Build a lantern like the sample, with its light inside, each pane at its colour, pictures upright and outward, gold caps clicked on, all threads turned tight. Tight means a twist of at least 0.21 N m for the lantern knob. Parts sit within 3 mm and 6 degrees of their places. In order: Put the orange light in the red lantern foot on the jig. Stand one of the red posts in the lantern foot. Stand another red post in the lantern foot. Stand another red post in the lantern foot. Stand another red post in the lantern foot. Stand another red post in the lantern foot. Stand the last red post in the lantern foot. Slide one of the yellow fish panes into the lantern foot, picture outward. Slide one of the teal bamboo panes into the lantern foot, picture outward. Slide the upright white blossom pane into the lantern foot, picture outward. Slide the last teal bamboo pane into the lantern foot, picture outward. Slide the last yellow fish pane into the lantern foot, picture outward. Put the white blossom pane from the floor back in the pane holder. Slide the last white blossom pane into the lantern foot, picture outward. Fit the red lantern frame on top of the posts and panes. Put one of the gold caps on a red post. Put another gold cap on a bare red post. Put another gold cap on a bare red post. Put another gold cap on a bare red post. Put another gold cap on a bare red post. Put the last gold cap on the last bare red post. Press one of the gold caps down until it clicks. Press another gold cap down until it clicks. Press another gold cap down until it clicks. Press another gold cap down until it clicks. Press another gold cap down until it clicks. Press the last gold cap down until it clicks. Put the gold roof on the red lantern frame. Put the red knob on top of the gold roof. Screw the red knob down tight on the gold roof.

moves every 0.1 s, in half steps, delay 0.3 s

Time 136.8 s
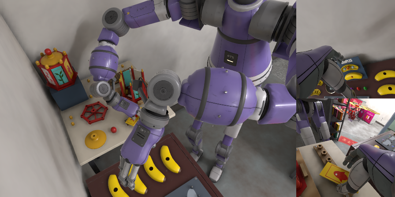C549 R465699398510597522588502452055t514511624i523581625m506581625r490541559e454614455 L479632308500600500562500579096t515512623i521394624m504394625r487393622e570593318

R497482503500580494500e516476570
R498482504500580494500r500500501e521478569
R498482504500580496500e522474566
R500486506502576496500
R498486504500562496500
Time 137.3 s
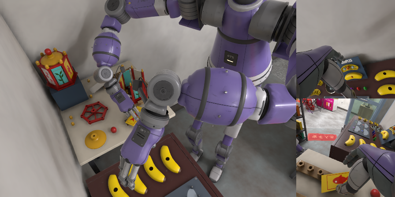C549 R465694399525596513541501409057t515511624i523582625m506583625r490540565e457608472 L479633308500600500562500579096t515512623i521394624m504394625r487393622e570593318

R499488502499550497500
R501492503499542497500
R501494503499538497500
R501496503499538497500
R501500503499538497500
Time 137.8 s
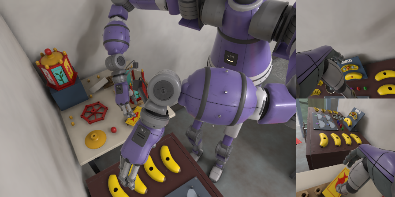C549 R464690399531595495480501402057t515511624i523582625m506583625r490540566e462603486 L479632308500600500562500579096t515512623i521394624m504394625r487393622e570593318

R499502502499536497500
R498502504499536497500
R498504504499542497500
R499508502498552499500
R502512501496558498500
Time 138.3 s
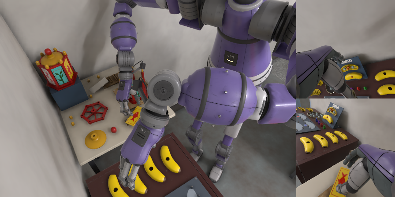C549 R465689399529594484448501414057t515511624i523582625m506583625r490540566e465602490 L479632308500600500562500579096t515512623i521394624m504394625r487393622e570593318

R502514501494566498500
R502516501494572498500
R504516502496578500500e475540442
R504518502496580500500e473548426
R504518500496580500500
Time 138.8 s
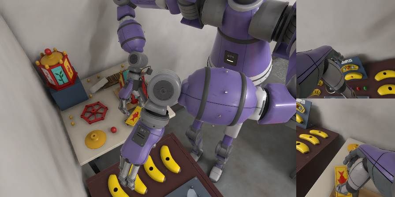C549 R465692400519593469414501449057t515511624i523582625m506583625r490540566e464604488 L479632308500600500562500579096t515512623i521394624m504394625r487393622e570593318

R506520500497580501500
R504518500497572501500
R504516500497564501500e509564443
R504510500500542500500e511548468
hold
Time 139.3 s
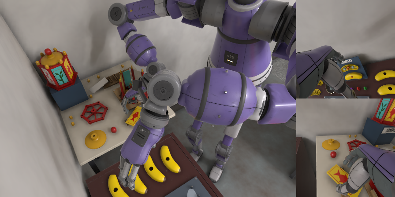C549 R465696400493591460402500518057t515511624i523582625m506583625r490540566e458618469 L479632308500600500562500579096t515512623i521394624m504394625r487393622e570593318

R500502500
hold
hold
hold
R500508500501502503500
